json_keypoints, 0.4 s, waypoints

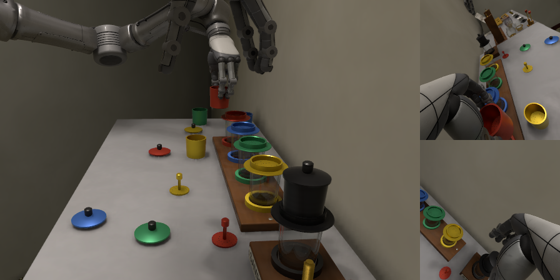R 685 -120 296, 0 0 -100, 94 34 0, 104, tips 9 -10 133, 25 112 135, 7 113 135, -11 113 131. L 685 350 170, -1 -1 -100, -41 91 0, 47, tips 13 -18 134, 26 -81 135, 6 -82 135, -11 -47 60. Camera 704 -570 344, -4 95 -32, 100 5 2
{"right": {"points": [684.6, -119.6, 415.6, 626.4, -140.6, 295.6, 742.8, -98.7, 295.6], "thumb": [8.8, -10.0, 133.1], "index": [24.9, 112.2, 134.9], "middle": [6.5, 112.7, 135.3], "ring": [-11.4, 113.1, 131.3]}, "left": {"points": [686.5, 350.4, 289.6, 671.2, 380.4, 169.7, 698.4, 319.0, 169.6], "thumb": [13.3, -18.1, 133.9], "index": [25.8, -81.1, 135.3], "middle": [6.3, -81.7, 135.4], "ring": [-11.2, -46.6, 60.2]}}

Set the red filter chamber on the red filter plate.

{"right": {"points": [684.5, -119.8, 415.7, 626.3, -140.6, 295.7, 742.7, -98.7, 295.7]}, "left": {"points": [731.6, 360.2, 277.5, 718.0, 383.3, 157.6, 744.0, 337.4, 157.4], "thumb": [13.3, -31.1, 131.9], "index": [25.1, -75.0, 134.3], "middle": [6.3, -75.7, 133.4], "ring": [-11.2, -46.3, 59.9]}}
